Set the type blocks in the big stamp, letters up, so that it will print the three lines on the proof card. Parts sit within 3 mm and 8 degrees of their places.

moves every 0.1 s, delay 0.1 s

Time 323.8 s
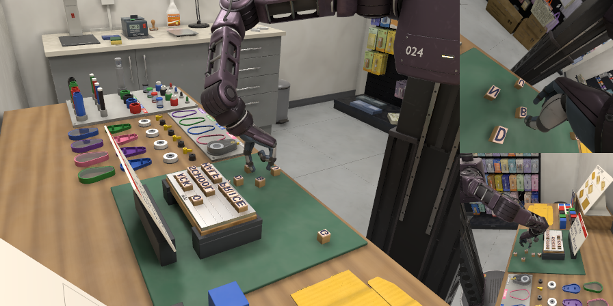C528 R516606440501599490600500508015t513520604i513559605m505537562r491534555l482533550e506522490

R501497498503533500500
R501497499503533499500
R501497500503533499500
R502497500503533498500
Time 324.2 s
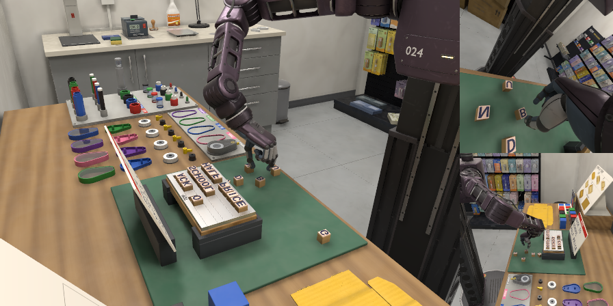C528 R516605440498600495593500463015t513520604i513559605m505537562r491534555l482532550e509520498

R501497499503533498500e508494517
R501497499503533498500
R500497499503534497500e512498521
R501497499502533497500
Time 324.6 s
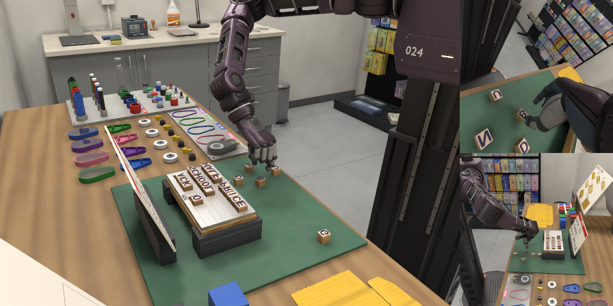C528 R516604440500600500567500426015t513520604i513559605m505537562r491534555l482532550e513519506

R501497500502533497500
R501498499502533497500
R501499499501533496500
R500500499501532496500e511502514
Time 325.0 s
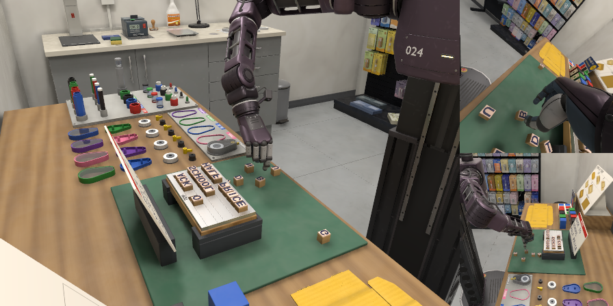C528 R516603440505600501527500404015t513520604i513559605m505537562r491534555l482532550e517518512

R500501500501532497500
R501502500500532497500e512507512
R501502499499531497500
R501502500499531497500
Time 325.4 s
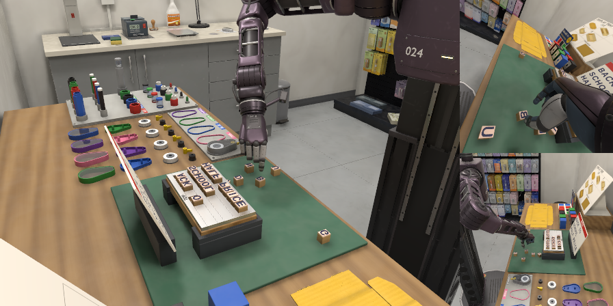C528 R516604440510600499484500401015t513520604i513559605m505537562r491534555l482532550e521520516

R500502500499532497500
R499502499498532497500
R499503499498531497500
R500503499498528498500
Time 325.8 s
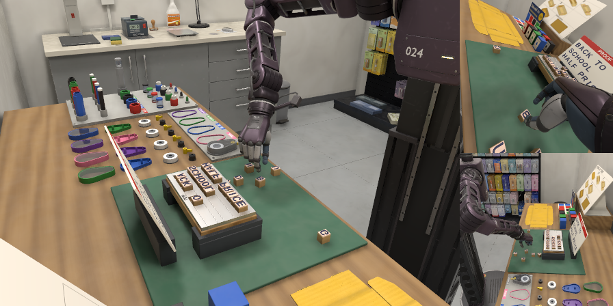C528 R516605440512599492444500417015t513520604i513559605m505537562r491534555l482532550e522523517

R500503499498521499500
R500504499498514499500
R500505499499507500500
R501505499500503500500
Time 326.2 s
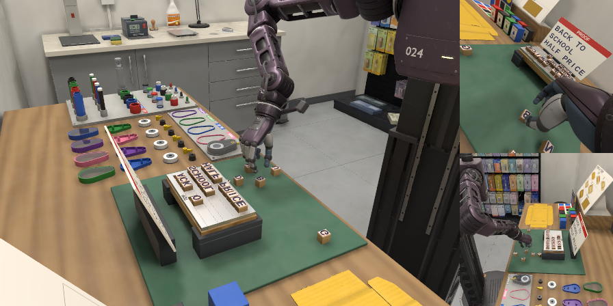C528 R516606440512598486425500434015t513520604i513559605m505537562r491534555l482532550e522525516

R501504499
hold
hold
hold
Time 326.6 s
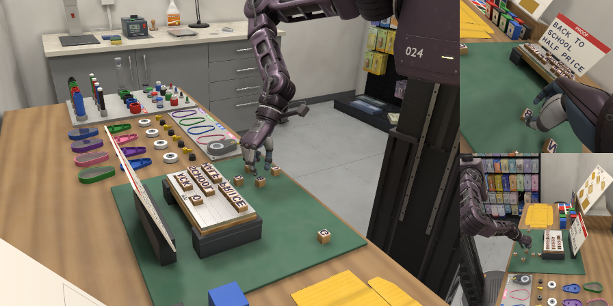C528 R516608440511598486424500435015t513520604i513559605m505537562r491534555l482532550e522526516

hold
R500504500
R500509500500501500500
R501513500
R501513499
R501510499
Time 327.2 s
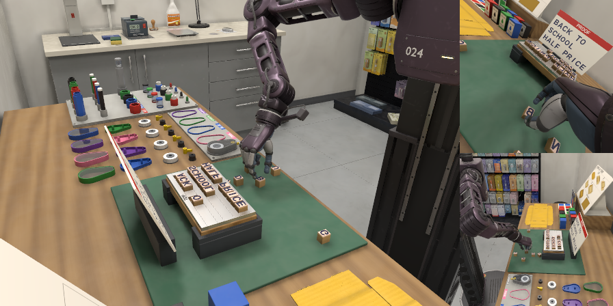C528 R516612440511598486423500436015t513520604i513559605m505537562r491534555l482532550e521529515

R500507499
hold
hold
hold
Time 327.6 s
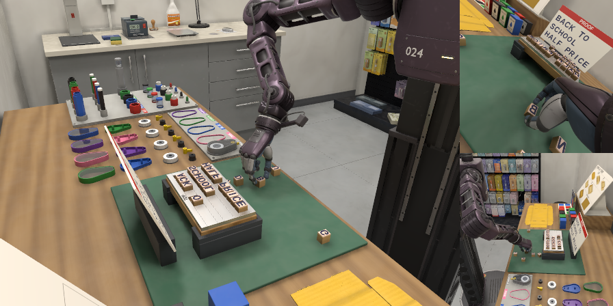C528 R516614440511598486423500436015t513520604i513559605m505537562r491534555l482532550e521530514

Rt500504500i500496500
hold
hold
Rt500503500i500496500
Ri500496500
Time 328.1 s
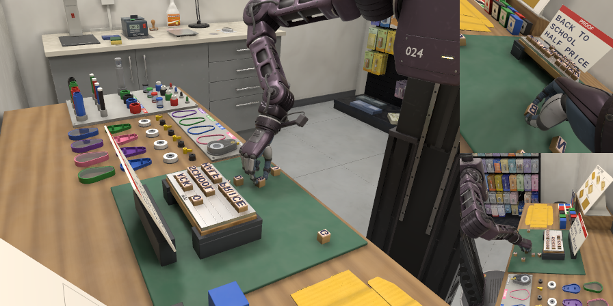C528 R516614440511598486423500436009t513524604i513555605m505537562r491534555l482532550e521530514

Rt499503500i500496500
Ri500497499
Rt500507498i501493498m500500498r500500498l500501499
Rt501512496i502488496m500500497l500500498
Rr500500498
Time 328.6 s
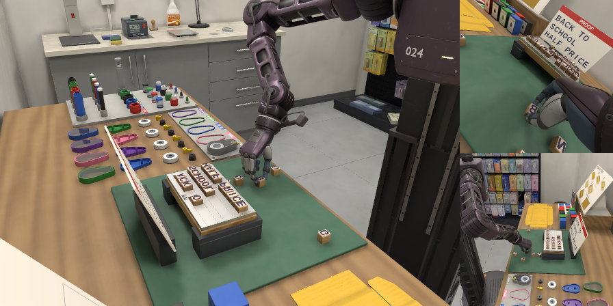C528 R516614440511598486423500436008t513525604i513553605m505537561r491534554l482533549e521530514

Rt501513496i502487496m500500497r500500498l501500498
Rm500500497r500500498l501501498
Rr500500498
Rm500500497r500500498l500500498
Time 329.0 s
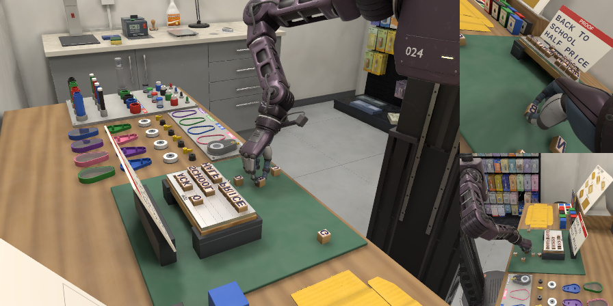C528 R516614440511598486423500436007t513526604i513553605m505537557r492534552l483534546e521530514

R501498499
R501492499m500500498r500500498l500500498
R499485499t502512497m500500498r500500498
R494479498501501499500
R486476495500502497500m500500498r500501498l500501499
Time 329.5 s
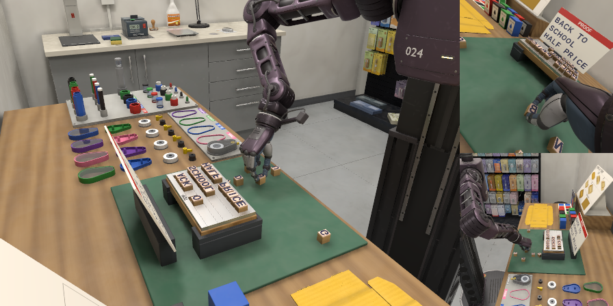C528 R515610440511598486423500436007t513525604i513553605m505537555r492534549l482533544e521527515

R475473492499504494500
R465471489499505493500
R459471487498506492500
R458474486498506491500
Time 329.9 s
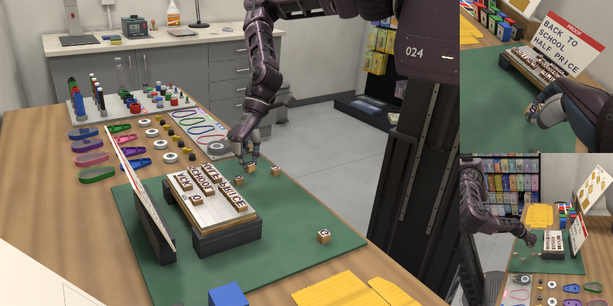C528 R504599437518597485420506440007t513525604i513553605m505537553r492535548l482534543e521522516

R458479487498506491500m500501499r500501499l500501499
R458484487497506492500
R457490487497507492500
R457496486497507492500
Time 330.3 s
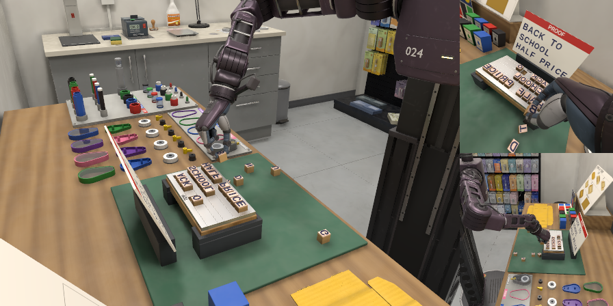C528 R487591432528594479416513447008t513525604i513553605m505538552r492536547l482535543e516521511

R458500486498506492500
R461503488498505493500
R470503490498504495500
R480503494498504497500
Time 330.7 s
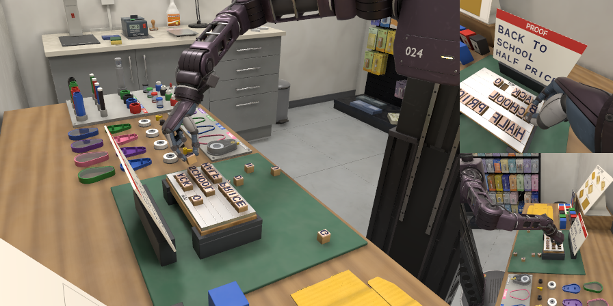C528 R471591427536589473414521453008t513525604i513553605m505538552r492536547l482535543e511525501

R490503497
R496503499500501500500
R500502499
hold
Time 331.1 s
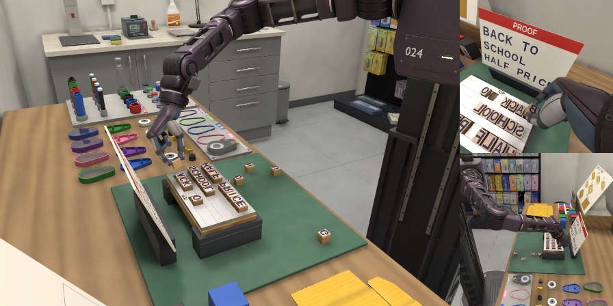C528 R466593426538588471414522455008t513525604i513553605m505538552r492536547l482535543e510526498

hold
R501500500
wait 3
R502504499
R502509499
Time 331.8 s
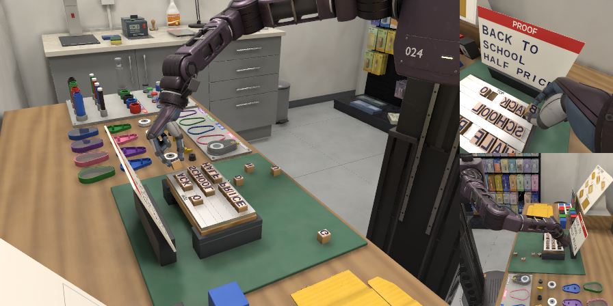C528 R466593426537588472413522455008t513525604i513553605m505538552r492536547l482535543e510527498

R503510499
R503508499
R503505499
R501504499
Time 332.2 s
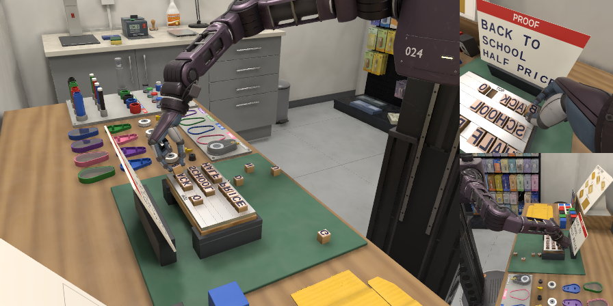C528 R467597426537588472414522455008t513525604i513553605m505538552r492536547l482535543e510528497

R498502500
R497501501501500501500
R500501501504500510500
R505502499508500519500
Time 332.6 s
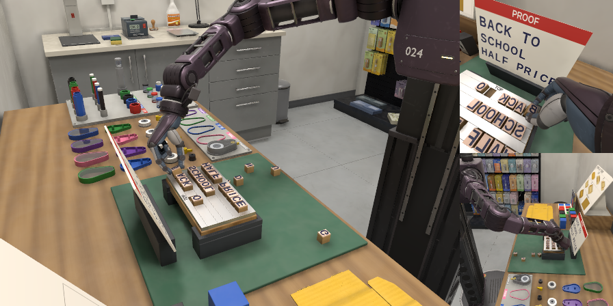C528 R466598426536589472413521455008t514525604i513552605m505538552r492536547l482535543e510528497

R509503497509500523500
R508503496508500521500t500514495i501489496
R505502497505500513500
R503501498
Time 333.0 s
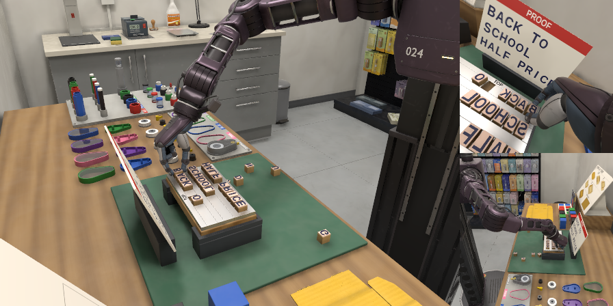C528 R468600425510598483410502456008t514525604i513553605m505538552r492536547l482535543e511529499

hold
hold
R501500499
Rt500512497i502487496
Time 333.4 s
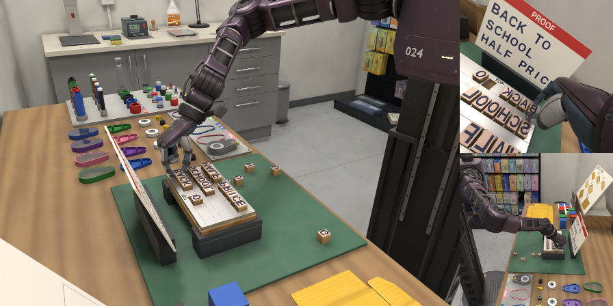C528 R468600425508598484410500456007t514526604i513553605m505538552r492536547l482535543e511529499

hold
Rt500506498i501493498
R500500499t500501500i500501500
Rt501498500i500503500
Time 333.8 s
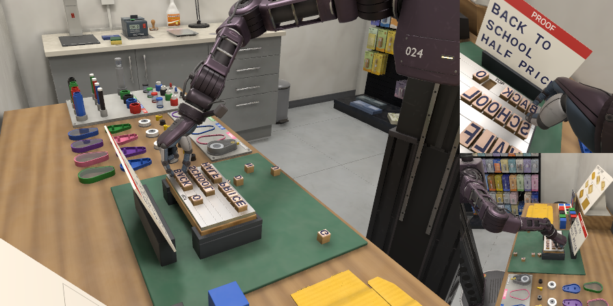C528 R468600425508598484410500456008t513525604i513553605m505538552r492536547l482535543e511529499

Rt501497500i500504500
hold
hold
Rt500499500
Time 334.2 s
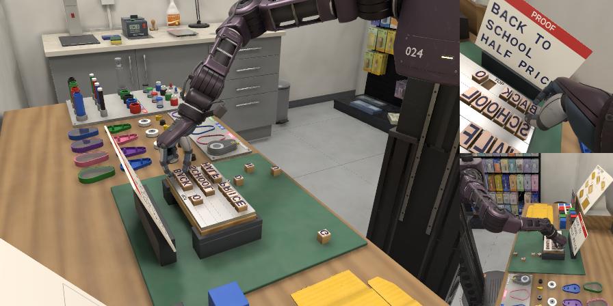C528 R468600425508598484410500456012t514523604i513557605m505538552r492536547l482535543e511529499

R501498500
R501491500
R502484500501500501500
R506481501503497502500m500499504r500500501l500499503
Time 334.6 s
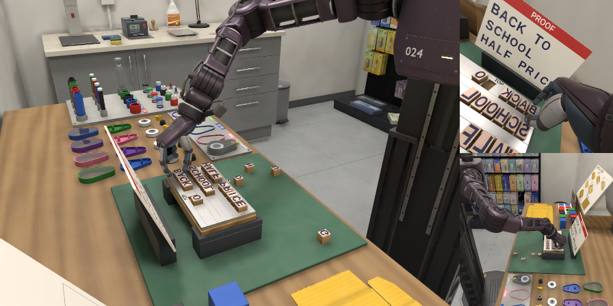C528 R468599425508598484410500456013t514522604i513557605m505538552r492536547l482535543e511529499

R512483503505493503500t499499500i500501500m500498506r500498505
R520488507509487505500m500498506l501498505
R528493509512482508500m500500506r500499503l500499503
R534497512515478511500m500500502r500500502l500500502
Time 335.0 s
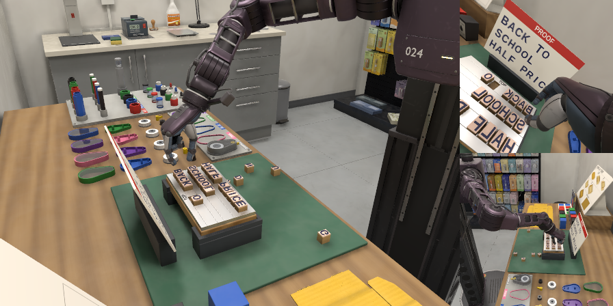C528 R473592427503600494416500445013t513521604i513558605m505536558r492534552l482534546e512525503

R538499513515476513500t500499500m500500502r500500502l500500501
R539500514514476515500m500500502l500500501
R536501513512478515500r500500502l500500501
R530503511510480514500r500500502l500500501
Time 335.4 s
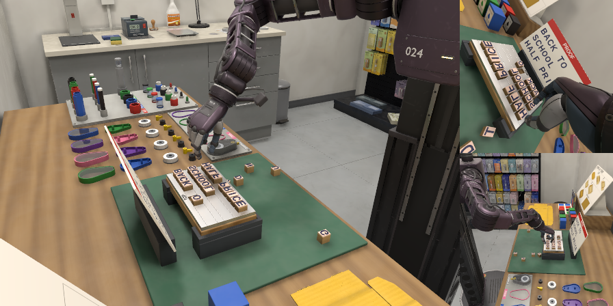C528 R485592432486598511435499424014t513521604i513559605m505536560r492534553l482534548e515524508

R523507508509482512500m500501501l501499502
R517512505507483512500
R512518503506483513500
R508523502505483514500e500508497
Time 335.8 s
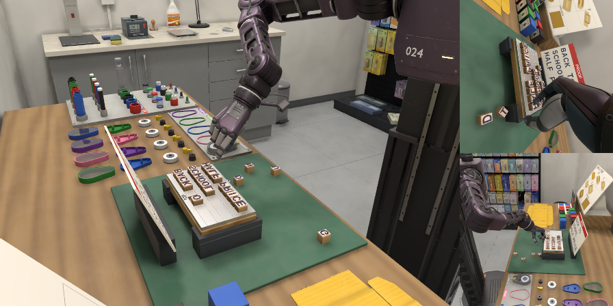C528 R495595436462591516459499409015t513521604i513559605m506537562r492534555l482533550e518525511

R505527501505483513500
R503525500503486511500
R502520500502490508500
R501513499
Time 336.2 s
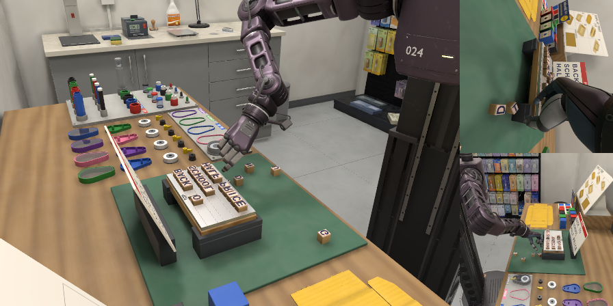C528 R496605437444582511480500402015t513520604i513559605m506537562r492534555l482533550e517530509

R501508499
R501504499500500500500
hold
hold
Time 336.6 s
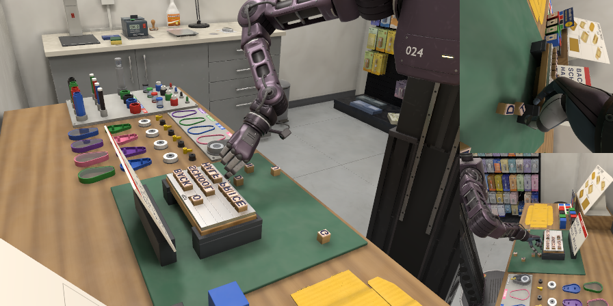C528 R496608437442581510482500402015t513520604i513559605m506537562r492534555l482533550e517531508

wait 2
R500504499500499501500t500501500i500499500
R500509499t500506499i501494499m500500499r500500499l500500499
R501513500t500501500i500499500m499500500r499500500l500501500
R501513500t500505499i500494499m500500499r500500499l500500499
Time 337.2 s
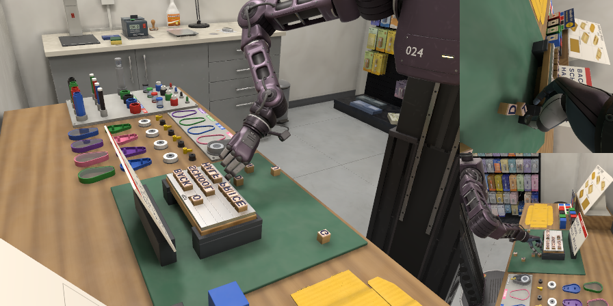C528 R496610437442581510483500401011t513523604i513556605m506537562r492534555l482533550e517533507

R501511500t500499500i499500500m500500501r500500501l500500501
R501507499t500505499i500495499m500500499r500500499l500500499
Rt500500501i500500501m500500501r500500501l500500501
Rt500505499i501495499m500500499r500500499l500500499
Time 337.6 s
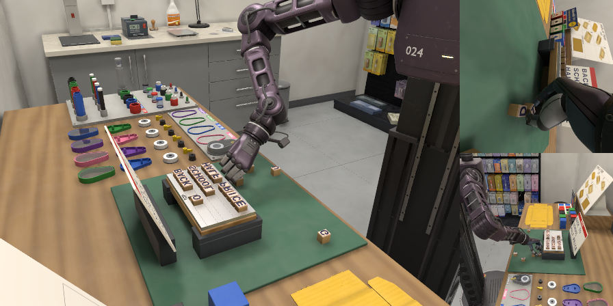C528 R496614437442581510483500401007t513525603i513553604m505537561r492534555l482533550e517535506

Rt500497501i500503501m500500501r500500501l500500501
hold
Ri499504501
Rt500503500i500496500
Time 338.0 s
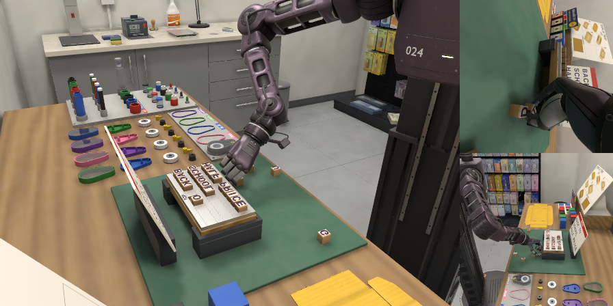C528 R496614437442581510483500401010t513523604i513556605m505537562r492534556l482533550e517535506

Rt500505500
Ri501494500
Rt499502500i500496500
Rt500504499i500495498r500500499l500500499
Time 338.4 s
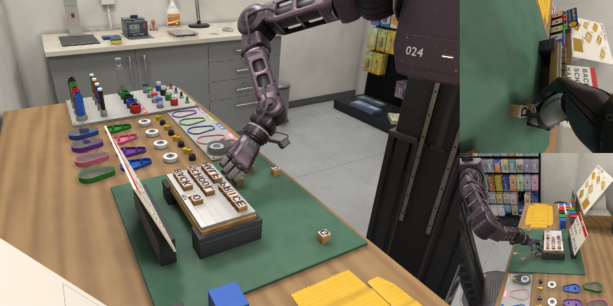C528 R496614437442581510483500401006t513526605i513552606m505537562r492534556l482533550e517535506

Rt501509497i501490496m500500497r500500498l501500498
Rt502514496i502487495r500500497
Ri502488496l501500498
Rt502514496i502488496m500500497r500500498l501500498
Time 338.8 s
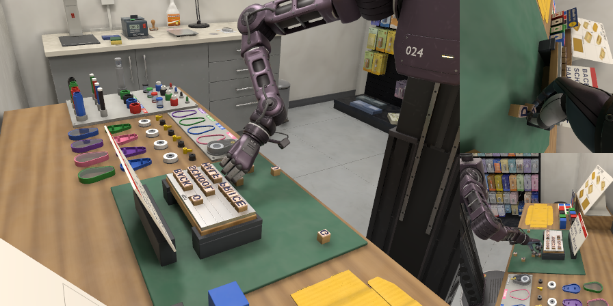C528 R496614437442581510483500401004t513527604i513551605m505537560r492534553l482533548e517535506

Rr500500498
R500498499m500500497r500500498l500500498
R500492499
R500486500t501513496m500500497r500500498l500500498
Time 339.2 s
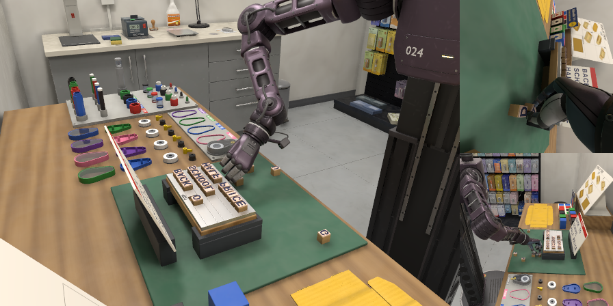C528 R496613437442581510483500401004t513527604i513551605m505537557r492534551l482533546e517534507

R500483504500504500500
R500484508500509500500
R498489515501516500500m500500498r500501498l500501498
R497495520501521500500
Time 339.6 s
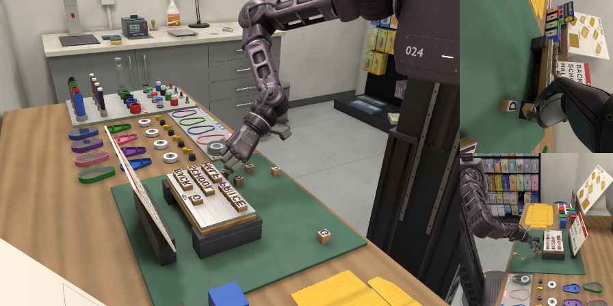C528 R495607440443581516472500404004t513527604i513551605m506537554r492534550l482533545e518531509

R496500524500526500500
R496503526500528500500
R497507523500525500500t502513496m500501499r500501499l500501499
R498509517500519500500
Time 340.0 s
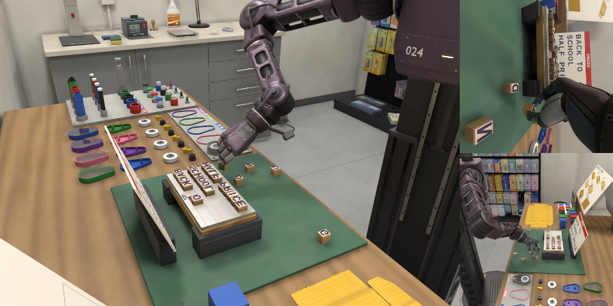C528 R494608451453581535440500420004t513527604i513551605m506537553r492534548l482534543e518533509

R499512510501511500500e497506493
R500514505501505500500
R500511501r499501499
R500507500
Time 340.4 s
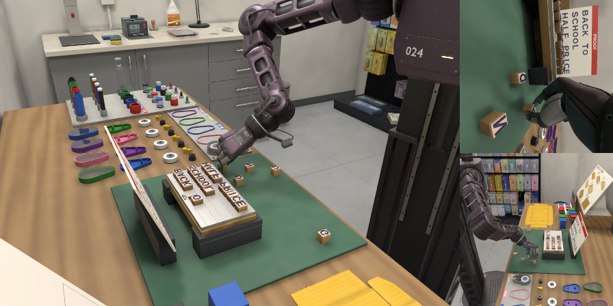C528 R493613454457581540432500426005t513527604i513551605m506538552r492535547l482535543e518535507

R500503499
R501501499
hold
hold
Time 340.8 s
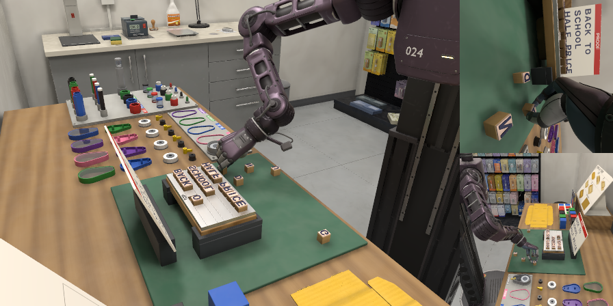C528 R493614454457581540432500426005t513527604i513551605m506538552r491536547l482535542e518536506

Rt501507498i501494498
Rt500501500i500499500
Rt500498500i500502500
Rt500496500i500504500
Rt500496500
hold
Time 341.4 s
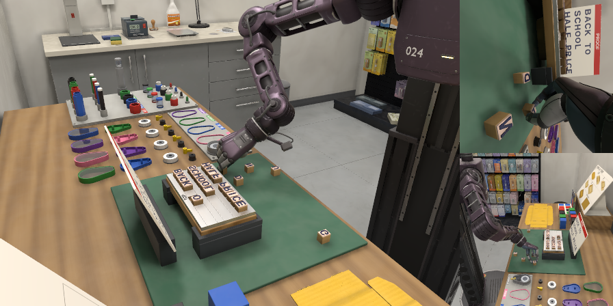C528 R494614454457581540432500426009t513524605i513554605m506538552r491536547l482535542e518536506

Ri500502500m500499504r500499503l500499503
Rm500498506
Rm500499507r500498506l500498505
Rm500499504l500499502
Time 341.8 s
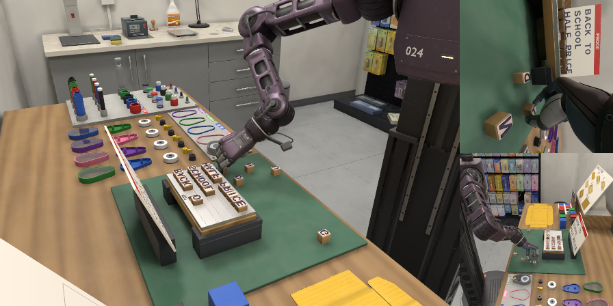C528 R493614454457581540432500426012t512522605i513557605m506536558r491535550l482534545e518536506

Rm500499503r500500503
Rm500500502r500500503l501500501
Rr500500502
R501498499m500501501
R501492499m500501501r500500501l500500501
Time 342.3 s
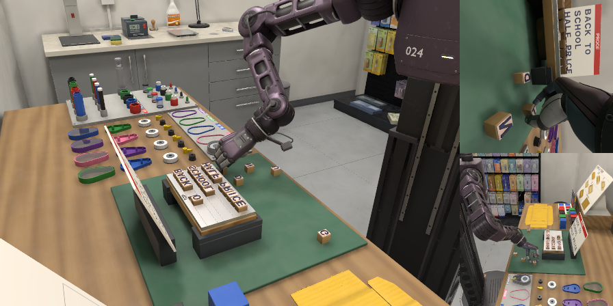C528 R493614454457581540432500426012t512522605i513557605m506536561r491534555l482533548e518536506

R500485499500499499500l500500501
R500483500499494497500l500500501
R500485501499488494500l500500501
R500488502500482490500l500500501
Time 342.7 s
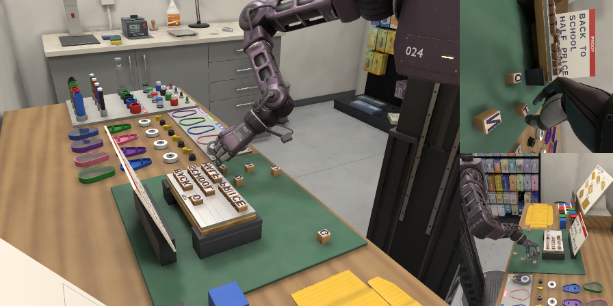C528 R493608454457583536439502421012t512522605i513557605m506537562r491534555l482533549e519530511

R499490502501477486500
R500492501502473484500
R499493501503472484500
R499494500504473485500
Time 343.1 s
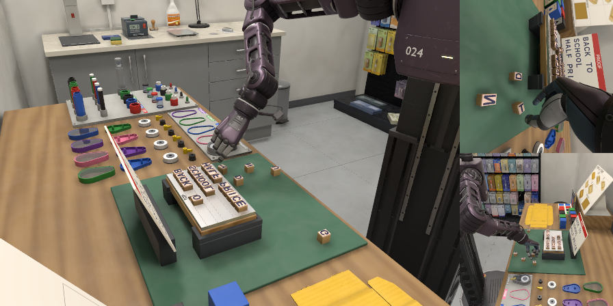C528 R493605455465590525471515406012t512522605i513557605m506537562r491534555l482533549e523521518

R498494500504475486500
R499495500503475486500
R500497500502474486500
R500499500499473486500
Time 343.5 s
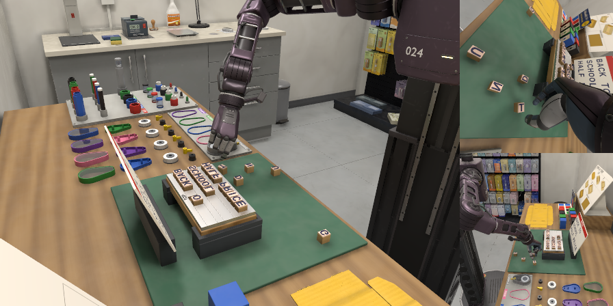C528 R493604455475595519508521403012t512522605i513557605m506537562r491534555l482533549e522519518

R500500500496473485500
R500502500493475485500
R500504499492477484500
R499504499493481487500
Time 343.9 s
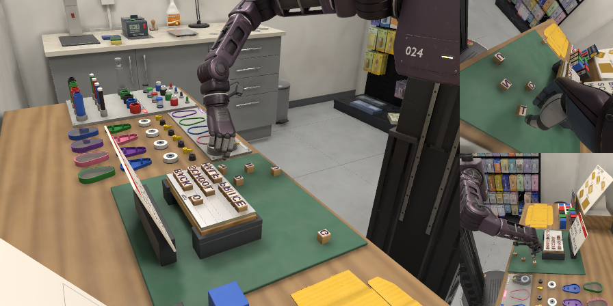C528 R492605455490599505543509410012t512522605i513557605m506537562r491534555l482533549e519521514

R500504498495486490500
R501505499498491494500
R501506499
R501504500
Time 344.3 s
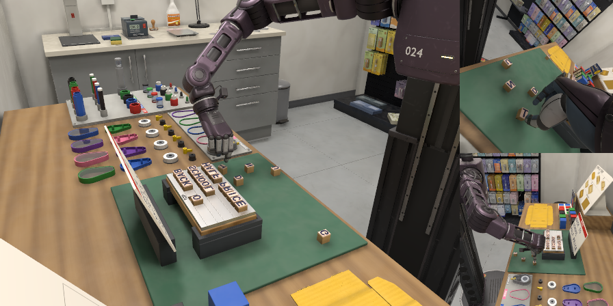C528 R492607455500600500556500417012t512522605i513557605m506537562r491534555l482533549e516525509

hold
R501500500
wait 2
R501496499500498500500
R501493500500495500500
